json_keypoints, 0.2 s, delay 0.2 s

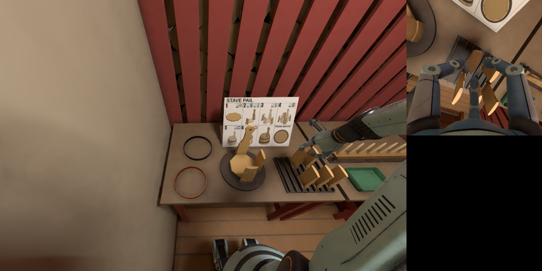R 411 -288 181, 31 3 -95, 1 -100 -2, 41, tips 0 -29 146, 24 14 146, -25 15 147. Base. Camera 51 208 700, 65 -1 -76, -2 -100 0
{"arm": {"points": [374.1, -291.1, 294.9, 410.9, -257.3, 181.5, 411.5, -318.7, 180.1], "thumb": [0.0, -29.0, 146.2], "index": [24.4, 14.3, 146.5], "middle": [-24.8, 14.7, 146.7]}, "base": [0.0, 0.0, 0.000]}

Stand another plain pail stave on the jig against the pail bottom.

{"arm": {"points": [375.4, -302.5, 293.0, 411.8, -269.8, 179.3, 412.5, -331.0, 178.4], "index": [24.0, 13.8, 146.5], "middle": [-24.3, 14.2, 146.6]}, "base": [0.1, 0.0, 0.000]}
